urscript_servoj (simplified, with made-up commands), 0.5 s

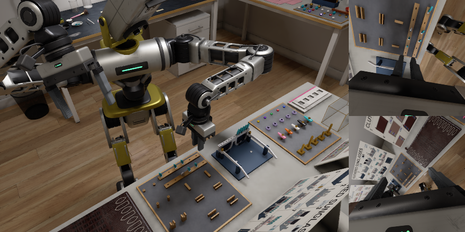R joints 123 41 -73 95 -75 103 -93, 431 -152 433, 40 18 -90, -36 -87 -34, 110. L joints 97 43 -93 115 96 -89 -2, 385 142 136, -1 0 -100, -96 -28 1, 19. Torso joints 345. Base. Camera 935 -95 799, -72 21 -66, 32 94 -5
right: servoj([2.1431, 0.7133, -1.2659, 1.6613, -1.3068, 1.8015, -1.6270])
right: rq_move(0)
left: servoj([1.6948, 0.7531, -1.6244, 2.0156, 1.6718, -1.5589, -0.0278])
left: rq_move(212)
set_torso([0.345])
set_base([0.000, 0.000, 0.0000])

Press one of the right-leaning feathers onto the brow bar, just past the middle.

right: servoj([2.1426, 0.7144, -1.2654, 1.6621, -1.3063, 1.8010, -1.6271])
left: servoj([1.5762, 0.7016, -1.6904, 1.9942, 1.5253, -1.4635, 0.0061])
set_base([0.000, 0.000, 0.0001])
